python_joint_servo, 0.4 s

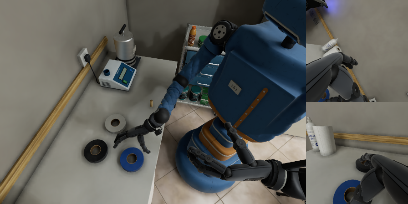R joints 33 13 -36 90 -11 -64 93, 644 -125 96, 47 39 -79, 74 -67 10, 96, tips 17 -32 110, 31 125 111, 6 126 112, -20 126 109. L joints 49 46 -23 122 -105 43 -82, 508 112 486, 1 -100 2, -99 -1 14, 96, tips 17 13 122, 29 -106 124, 6 -107 125, -18 -107 121. Torso joints 374. Camera 734 187 881, -33 -51 -79, -84 54 1
right.servo_j([0.568, 0.222, -0.623, 1.572, -0.200, -1.122, 1.629])
right.gripper.move(0.096)
right.move_thumb(0.017, -0.032, 0.110)
right.move_index(0.031, 0.125, 0.111)
right.move_middle(0.006, 0.126, 0.112)
right.move_ring(-0.020, 0.126, 0.109)
left.servo_j([0.855, 0.801, -0.408, 2.137, -1.834, 0.757, -1.436])
left.gripper.move(0.096)
left.move_thumb(0.017, 0.013, 0.122)
left.move_index(0.029, -0.106, 0.124)
left.move_middle(0.006, -0.107, 0.125)
left.move_ring(-0.018, -0.107, 0.121)
torso.move(0.374)

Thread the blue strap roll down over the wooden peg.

right.servo_j([0.535, 0.214, -0.625, 1.537, -0.236, -1.069, 1.654])
right.move_thumb(0.017, -0.032, 0.109)
right.move_middle(0.006, 0.127, 0.112)
